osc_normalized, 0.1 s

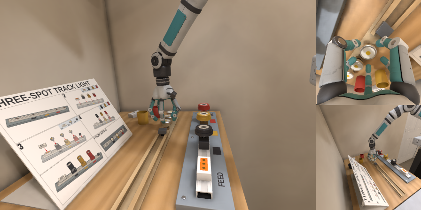R 641 -185 65, 0 1 -100, 100 -9 0, 70, tips 0 -43 147, 40 -13 147, 25 35 147, -25 35 146, -41 -13 147. Base. Camera 314 497 318, 45 -86 -25, -89 -45 -8

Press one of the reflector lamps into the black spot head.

[0.000, 0.001, -0.032, 0.000, 0.000, 0.000, 0.22, 0.000, 0.000, 0.000, -0.011, 0.004, -0.003, -0.009, -0.012, -0.003, 0.007, -0.009, -0.003, 0.007, 0.005, -0.003, 0.000, 0.000, 0.000]
